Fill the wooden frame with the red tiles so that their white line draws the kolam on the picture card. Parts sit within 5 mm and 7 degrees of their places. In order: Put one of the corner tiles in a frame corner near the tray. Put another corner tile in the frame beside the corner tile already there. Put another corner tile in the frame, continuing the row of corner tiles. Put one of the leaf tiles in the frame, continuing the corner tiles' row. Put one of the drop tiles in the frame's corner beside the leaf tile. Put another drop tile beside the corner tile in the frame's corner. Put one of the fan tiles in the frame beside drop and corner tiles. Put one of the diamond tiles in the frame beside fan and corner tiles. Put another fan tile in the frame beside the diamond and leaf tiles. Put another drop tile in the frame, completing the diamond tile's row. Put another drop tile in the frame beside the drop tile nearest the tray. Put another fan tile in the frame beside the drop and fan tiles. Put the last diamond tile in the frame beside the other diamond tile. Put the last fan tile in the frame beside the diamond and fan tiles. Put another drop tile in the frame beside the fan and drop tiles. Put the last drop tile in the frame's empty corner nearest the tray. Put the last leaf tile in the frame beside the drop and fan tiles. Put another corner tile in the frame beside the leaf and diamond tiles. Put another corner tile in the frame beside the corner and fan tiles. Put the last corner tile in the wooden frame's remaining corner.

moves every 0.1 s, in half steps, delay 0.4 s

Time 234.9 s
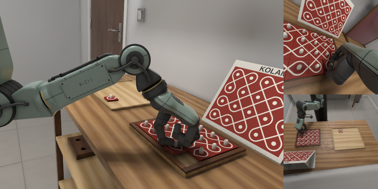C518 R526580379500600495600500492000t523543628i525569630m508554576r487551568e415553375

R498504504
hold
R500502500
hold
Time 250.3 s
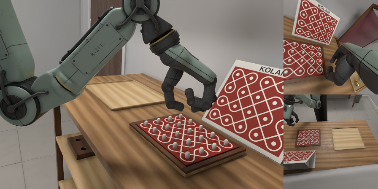C518 R528551370500600500600500496005t522539628i524574631m508553589r487549580e433550372

hold
hold
hold
hold
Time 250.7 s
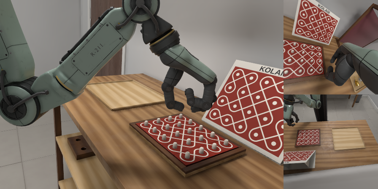C518 R528551370500600500600500496005t522539628i524574631m508553589r487549580e433550372

hold
hold
hold
hold
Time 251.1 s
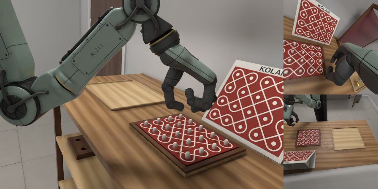C518 R528551370500600500600500496005t522539628i524574631m508553589r487549580e433550372

done
